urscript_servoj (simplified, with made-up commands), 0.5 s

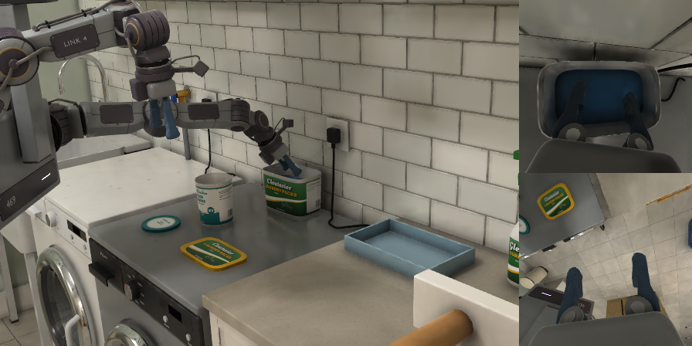R joints 152 -7 33 60 71 -84 106, 413 -94 404, 3 10 -99, 59 -81 -7, 72. L joints 92 30 34 18 35 -28 143, 584 527 122, 49 31 -82, 55 -84 0, 54. Torso joints 515. Base. Camera 757 -1233 678, -14 94 -30, 99 13 -6
right: servoj([2.6565, -0.1242, 0.5817, 1.0507, 1.2306, -1.4730, 1.8456])
right: rq_move(0)
left: servoj([1.6122, 0.5242, 0.5954, 0.3080, 0.6102, -0.4886, 2.4951])
left: rq_move(65)
set_torso([0.515])
set_base([0.000, 0.000, 0.0000])

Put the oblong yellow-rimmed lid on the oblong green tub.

right: servoj([2.6560, -0.1233, 0.5823, 1.0513, 1.2316, -1.4709, 1.8446])
left: servoj([2.0112, 0.7065, 0.6937, 0.8071, 0.8686, -0.2306, 2.3880])
set_base([0.000, 0.000, -0.0003])
